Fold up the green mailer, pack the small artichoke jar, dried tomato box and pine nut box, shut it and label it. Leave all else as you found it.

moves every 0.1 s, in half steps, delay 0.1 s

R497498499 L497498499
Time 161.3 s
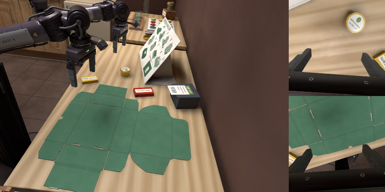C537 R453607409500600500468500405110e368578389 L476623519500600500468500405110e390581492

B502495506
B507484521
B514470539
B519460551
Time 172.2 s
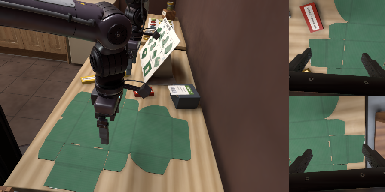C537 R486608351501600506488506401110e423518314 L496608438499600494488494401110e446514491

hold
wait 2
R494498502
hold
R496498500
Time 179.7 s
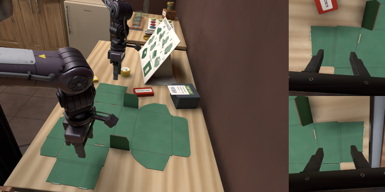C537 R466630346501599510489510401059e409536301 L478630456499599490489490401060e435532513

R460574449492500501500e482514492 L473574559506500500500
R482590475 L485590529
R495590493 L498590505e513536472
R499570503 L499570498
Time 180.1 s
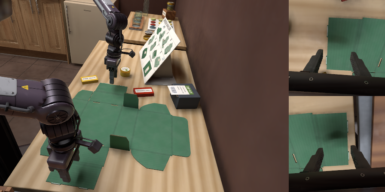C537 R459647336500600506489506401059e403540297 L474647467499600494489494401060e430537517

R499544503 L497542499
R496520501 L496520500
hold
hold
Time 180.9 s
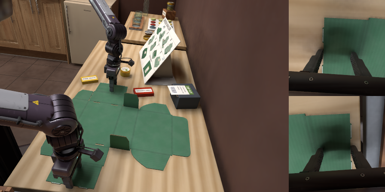C537 R459655338501600504489504401060e406545301 L474655465500600496489496401060e433542513

R498490511 L496490489
R499480513 L496480489
R501470515 L499468485
R501462519 L497462480
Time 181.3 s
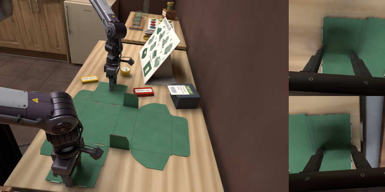C537 R459653338500600504488504401060e405544301 L473653465500600496489496401061e432541513

R502458527 L497458474
R502456535 L494456466
R504458545 L494458455
R505462554e522488513 L493462447e517488483
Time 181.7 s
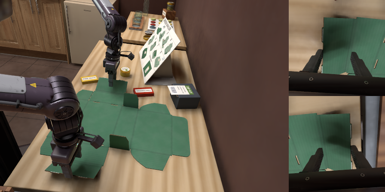C537 R459644341500600504488504401060e405541300 L473644462500600497489497401061e432538514

R506470562 L492470439e521492475
R507480566 L491480437e518500474
R506488557506498500500 L494488443
R505490547 L494490455
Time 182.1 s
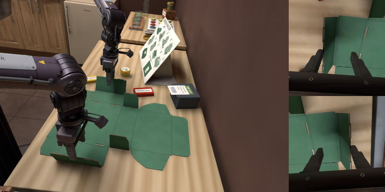C537 R460637352500600503488503401059e410539303 L472636451500600497489497401060e436535510

R504476533 L496476467
R499460526504494499500 L498460471496506500506
R481462530499474498500 L505466456499534498500
R463478539493452498500e521486516 L515484431501564497513
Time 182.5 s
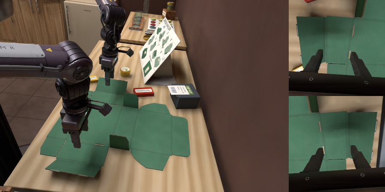C537 R461631359500600505493505400059e413538304 L472631444499600495484495401060e438534508

R457492544491442499500e531482525 L521496420501578497500e542488412
R460502547493440498500e535476530 L526496420501580497508e538484407
R462510553497442497500e532484533 L526496422503578497500e531486405
R459514556497442499500 L524498421503578497506e521488402
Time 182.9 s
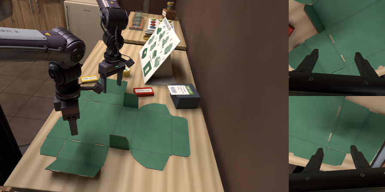C537 R452630369501600499536499407059e418534309 L477630426498600497432497427079e446531491

R458516558497440499500 L522500421501580497500e515490398
R458518560497440497500 L523506423501578497505e507494397
R458520560499442496500 L521528426500576496500e500510391
R460520558499442498500 L520552433501570497500e485528390
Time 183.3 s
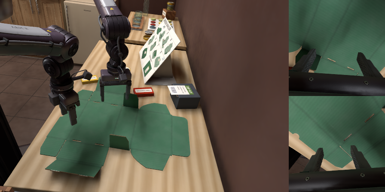C537 R444634382503600498574496433059e424535317 L483632408499600499402499479090e450529469

R460518558497442499500 L512576457501548497500e477548410
R463518556497446497500 L506588481499524498500e472560431
R468516550499454498500 L499580498499510498500
R472512540499462498500 L497558503499504498500
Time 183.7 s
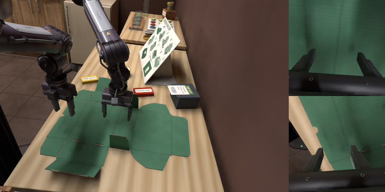C537 R436639394505600498595494470059e429537328 L486649400499600500400499510090e445538450

R481508529499472498500 L497544503
R486504520500482500500 L496534501
R493502509500490500500 L496526501
hold
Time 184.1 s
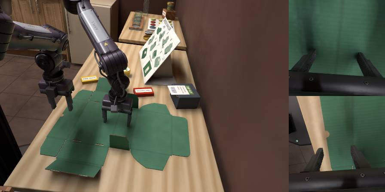C537 R431640400507600499599493489059e431539334 L486655400500600500401500511090e441545444

hold
hold
hold
hold
R504500499
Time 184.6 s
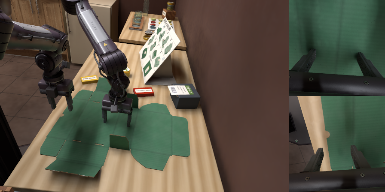C537 R432640400507600499599493489059e431539334 L486655400500600500401500511090e441545443

R506500498
R506500498
hold
hold
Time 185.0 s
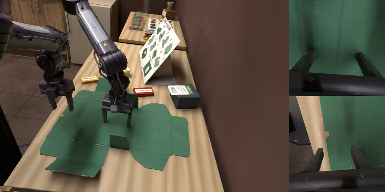C537 R432640400507600499599493489059e431539334 L486655400500600500401500511090e441545443

hold
R500518500
R498538501
R498550501
R498554501
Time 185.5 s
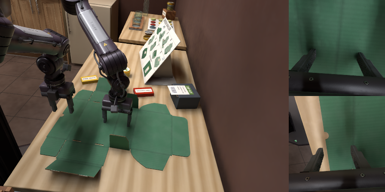C537 R432645400506600499599493489059e431541335 L486655400500600500401500511090e441545443

R499546503
R503532501
R516516498e502500506
R528506496
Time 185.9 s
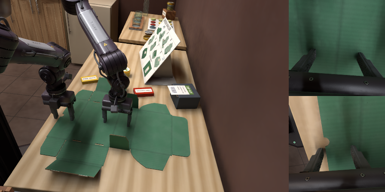C537 R432654400506600499599493489059e430547337 L486655400500600500401500511090e441545443

R522500496
R520498497
R516490498
R516480498
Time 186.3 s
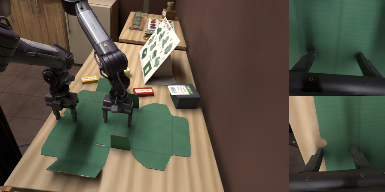C537 R434655400505600499599495490060e430546337 L487655400500600500401500511090e441545442

R518470497
R523462498
R531456497
R533456496500502494500
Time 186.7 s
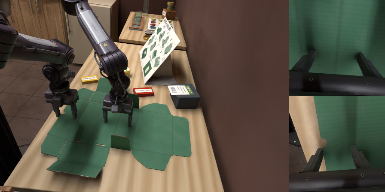C537 R435650400505600499599495490060e431543336 L487655400500600500401500511090e441545442

R506472500500502487500
R476494505497502480500e503500507
R461522504495500476500e501518521
R474538503497500474500e498530524
